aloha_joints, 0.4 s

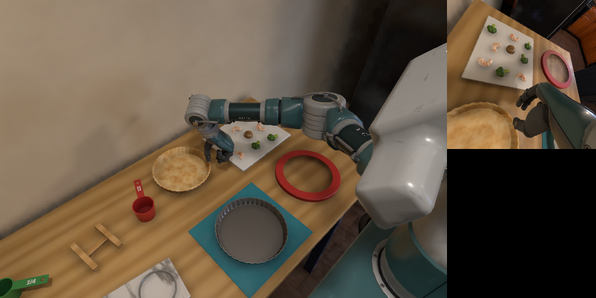R joints 71 34 -82 71 -113 100 -29, 600 -215 887, 11 28 -95, -40 -87 -30, 22, tips 15 28 124, 23 65 125, 6 66 125, -10 40 66, -21 39 59. Torso joints 746. Base. Camera 102 207 1603, 51 -47 -72, -68 -73 0
[1.244, 0.602, -1.436, 1.240, -1.966, 1.741, -0.514, 0.23, 0.015, 0.028, 0.124, 0.023, 0.065, 0.125, 0.006, 0.066, 0.125, -0.010, 0.040, 0.066, -0.021, 0.039, 0.059, 0.746, 0.000, 0.000, 0.000]

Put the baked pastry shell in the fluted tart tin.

[1.249, 0.507, -1.433, 1.049, -1.969, 1.720, -0.503, 0.23, 0.015, 0.029, 0.124, 0.023, 0.065, 0.125, 0.006, 0.066, 0.125, -0.010, 0.040, 0.065, -0.021, 0.039, 0.059, 0.746, 0.000, 0.000, 0.000]
